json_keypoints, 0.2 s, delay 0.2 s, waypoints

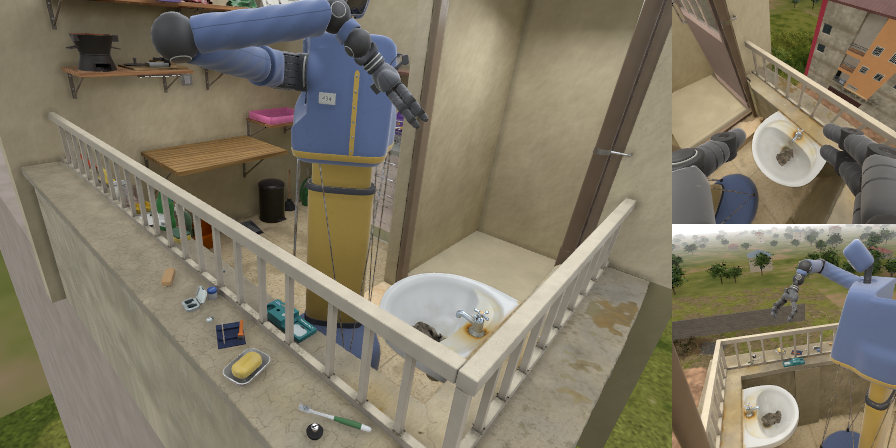R 460 252 1476, -3 71 -71, 100 5 1, 99, tips 0 -62 177, 15 60 178, -15 60 178. Base. Camera 1703 137 1693, -90 -8 -43, -11 99 5
{"arm": {"points": [464.2, 167.0, 1560.3, 401.0, 248.8, 1475.2, 520.0, 255.0, 1476.0], "thumb": [0.0, -61.5, 177.0], "index": [15.2, 60.1, 178.1], "middle": [-15.2, 60.1, 178.1]}, "base": [0.0, 0.0, 0.000]}

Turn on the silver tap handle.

{"arm": {"points": [464.9, 166.9, 1560.0, 401.4, 248.8, 1475.0, 520.9, 255.0, 1475.8], "thumb": [0.0, -61.8, 177.0], "index": [15.2, 60.5, 178.0], "middle": [-15.2, 60.5, 178.0]}, "base": [-21.1, -8.2, 0.156]}
